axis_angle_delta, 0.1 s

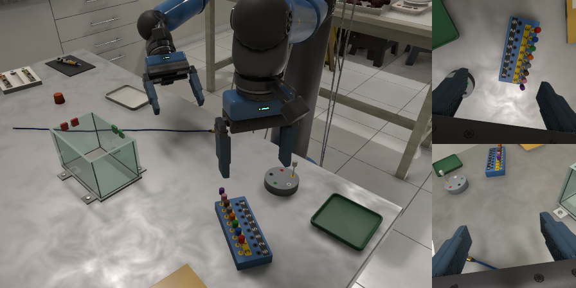R 507 184 922, 20 82 -53, 97 -24 0, 94. L 540 478 958, 3 8 -100, 93 -36 0, 94. Camera 855 800 1321, -48 -65 -59, -81 59 0

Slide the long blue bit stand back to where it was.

done
